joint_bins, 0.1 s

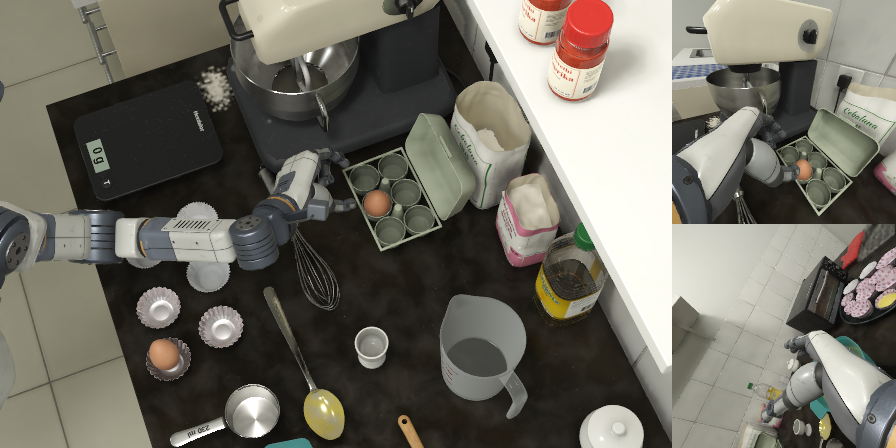R joints 17 40 -48 138 -24 -41 159, 414 15 1110, 38 92 14, 92 -36 -12, 96, tips 15 -12 123, 21 106 124, 4 106 125, -13 107 122, -28 104 102. L joints 0 26 20 106 149 89 -69, 369 546 936, 49 47 -73, 53 -83 -18, 31, tips 15 -15 125, 15 -78 125, 6 -43 74, -10 -40 66, -21 -39 59. Torso joints 603. Camera 717 -130 2433, -20 37 -91, 91 41 -4

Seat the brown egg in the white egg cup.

128 128 128 128 128 128 128 255 128 128 128 128 128 128 128 128 128 128 128 128 128 128 128 134 119 134 128 125 130 128 82 128 128 128 128 128 128 128 128 128 128 128 128 128 128 128 128
